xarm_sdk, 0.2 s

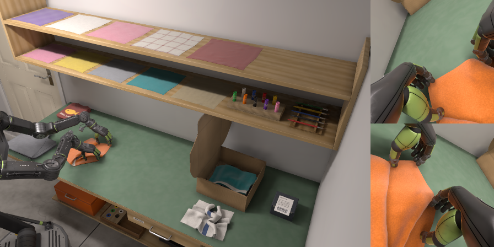R 528 116 27, 2 -1 -100, 100 3 2, 54, tips 15 12 124, 21 81 126, 4 82 126, -12 83 122, -28 84 109. L 622 237 28, 2 -3 -100, -88 48 -3, 55, tips 15 -12 124, 21 -82 125, 4 -82 125, -13 -82 122, -28 -85 109. Base. Camera 585 -1526 1384, 27 77 -58, 94 -33 0
right.set_servo_cartesian([528.2, 116.2, 27.0, 179.0, 0.5, 91.5])
right.set_gripper_position(481)
right.move_thumb(14.9, 12.3, 124.4)
right.move_index(21.1, 81.3, 125.7)
right.move_middle(4.2, 81.9, 125.5)
right.move_ring(-12.4, 82.7, 121.5)
right.move_little(-27.6, 84.3, 109.3)
left.set_servo_cartesian([622.5, 236.7, 28.0, -178.1, -1.1, -118.7])
left.set_gripper_position(483)
left.move_thumb(14.7, -12.4, 124.3)
left.move_index(21.0, -81.9, 125.2)
left.move_middle(4.0, -82.0, 125.3)
left.move_ring(-12.8, -82.4, 121.7)
left.move_little(-27.8, -84.6, 109.1)
base.move(0.0, 0.0, 0.0)

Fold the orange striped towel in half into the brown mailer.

right.set_servo_cartesian([527.5, 114.9, 16.7, 179.0, 0.5, 91.5])
right.set_gripper_position(479)
right.move_thumb(15.1, 12.0, 124.4)
right.move_index(21.2, 81.5, 125.7)
right.move_middle(4.2, 82.3, 125.5)
right.move_ring(-12.4, 82.5, 121.5)
right.move_little(-27.6, 84.5, 109.3)
left.set_servo_cartesian([622.7, 236.5, 18.5, -178.1, -1.1, -118.8])
left.set_gripper_position(482)
left.move_thumb(14.9, -12.1, 124.3)
left.move_index(21.0, -82.5, 125.2)
left.move_middle(3.6, -81.8, 125.3)
left.move_ring(-12.9, -82.8, 121.7)
left.move_little(-27.9, -85.0, 109.0)
